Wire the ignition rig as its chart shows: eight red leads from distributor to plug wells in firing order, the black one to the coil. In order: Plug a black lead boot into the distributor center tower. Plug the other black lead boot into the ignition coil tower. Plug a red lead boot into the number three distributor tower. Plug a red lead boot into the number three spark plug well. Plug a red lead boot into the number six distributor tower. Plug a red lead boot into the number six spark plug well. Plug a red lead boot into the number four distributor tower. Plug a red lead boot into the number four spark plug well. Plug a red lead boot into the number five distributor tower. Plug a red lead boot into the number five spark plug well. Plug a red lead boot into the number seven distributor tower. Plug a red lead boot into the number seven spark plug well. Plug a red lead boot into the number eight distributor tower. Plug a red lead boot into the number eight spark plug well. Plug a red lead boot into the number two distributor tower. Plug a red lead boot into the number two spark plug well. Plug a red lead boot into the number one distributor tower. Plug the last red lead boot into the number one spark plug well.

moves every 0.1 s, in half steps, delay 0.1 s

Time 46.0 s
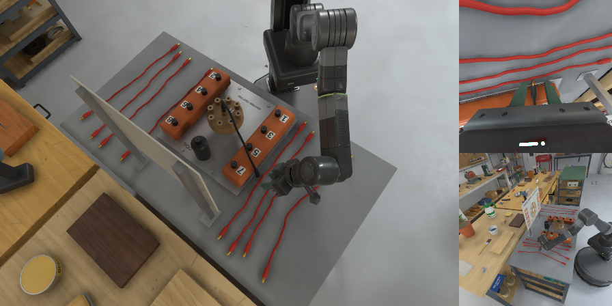C564 R508737335445582515446478419036e554650408

R463516538496486508500
R457516529498494504500
R465510519
R481504511500498500500
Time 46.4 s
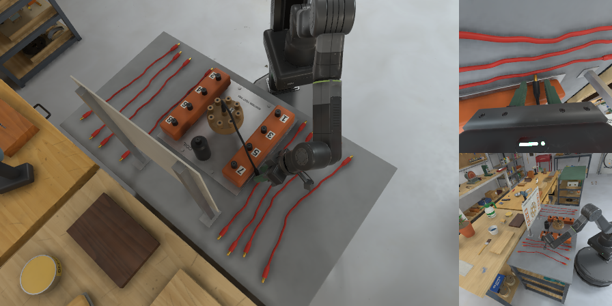C564 R500740341441580509452475416036e551646412

hold
hold
hold
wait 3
R503492501
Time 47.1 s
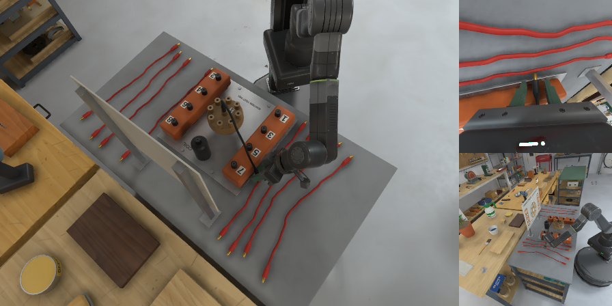C564 R499741342441580509453475415036e550646413

R506488501500500500464
R504490502
hold
hold
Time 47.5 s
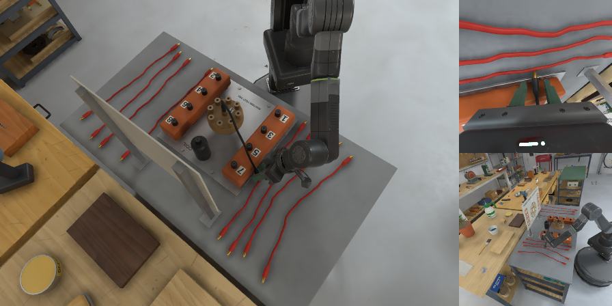C564 R500739342441580509453475415028e550645413

hold
hold
R501496502
R501490502
R501482502
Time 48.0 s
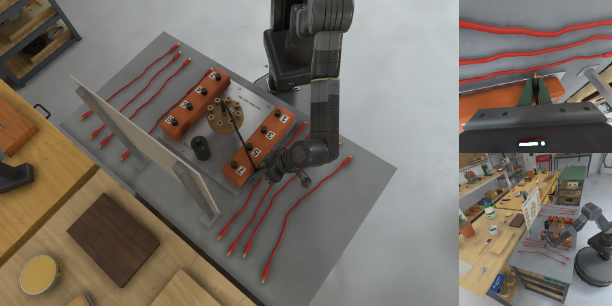C564 R500739342441580509453475415014e550645413

R501470502
R501464502
R499474503
hold
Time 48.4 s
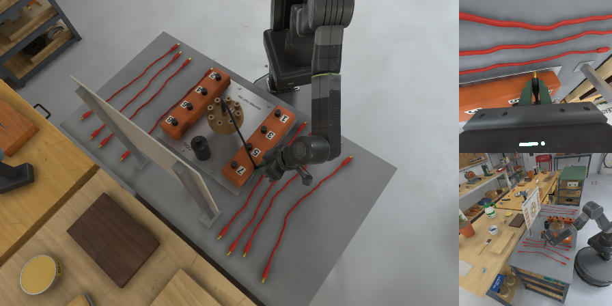C564 R500733342441580509453475415014e551643415

hold
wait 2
R500486500501500502500
R496470501503498505500
R481446508508496509500
